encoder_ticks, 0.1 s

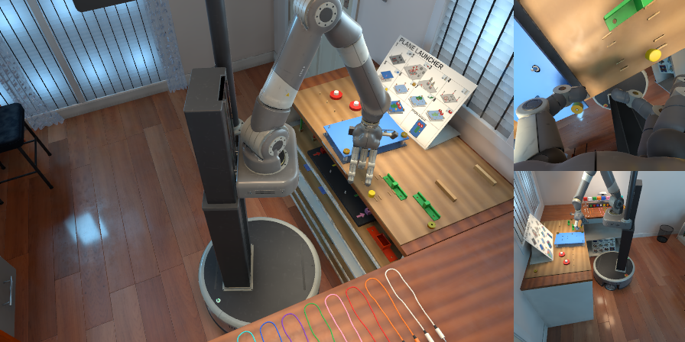R joints -37 21 -19 134 7 32 101, 417 126 882, -1 0 -100, -23 -97 0, 39, tips 0 -32 158, 30 123 159, 0 30 160, -30 123 159. Torso joints 757. Base. Camera 85 -848 1955, -5 65 -76, 100 1 -5
1624,2288,1827,3568,2128,2413,3195,39,0,-32,158,30,123,159,0,30,160,-30,123,159,757,0,0,2048

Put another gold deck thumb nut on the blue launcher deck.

1747,2310,1876,3530,2094,2423,2957,38,0,-32,158,30,124,157,0,30,160,-30,124,158,757,0,0,2048
